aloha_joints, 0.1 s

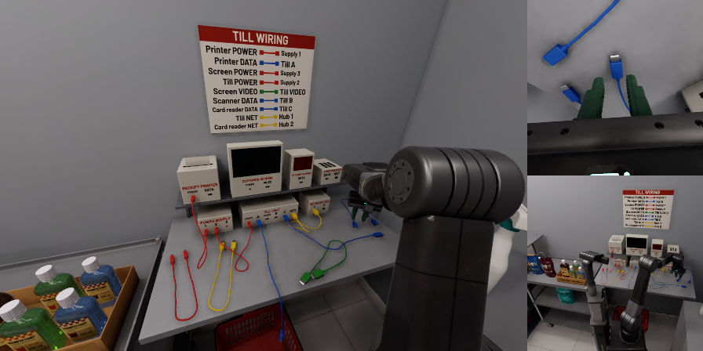R joints -48 33 70 -2 63 9, 509 391 977, 20 16 -97, -64 77 0, 27. Torso joints 350. Base. Head 60 24. Camera -123 81 1426, 46 79 -41, 86 -51 0
[-0.839, 0.576, 1.213, -0.041, 1.094, 0.159, 0.24, 0.350, 0.000, 0.000, 0.000, 1.041, 0.419]

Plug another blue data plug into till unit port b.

[-0.838, 0.609, 1.225, -0.035, 1.049, 0.134, 0.24, 0.350, 0.000, 0.000, 0.000, 1.038, 0.420]
